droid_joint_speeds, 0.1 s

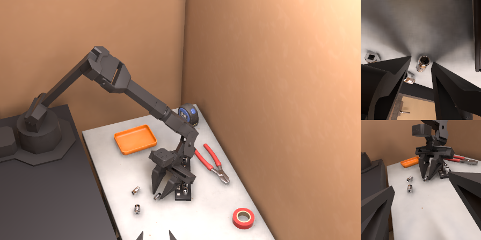R joints 61 22 137 170 63 0, 261 -40 916, 34 94 -10, 94 -33 7, 66. L joints 31 39 90 36 78 -135, 340 163 815, -58 -31 -75, 49 -87 -2, 26. Camera -40 -870 2215, 28 65 -70, 93 -36 3

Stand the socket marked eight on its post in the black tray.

[0.00, 0.00, 0.00, 0.00, 0.00, 0.00, 0.00, -0.01, 0.00, 0.01, 0.01, -0.01, -0.02, 0.98]
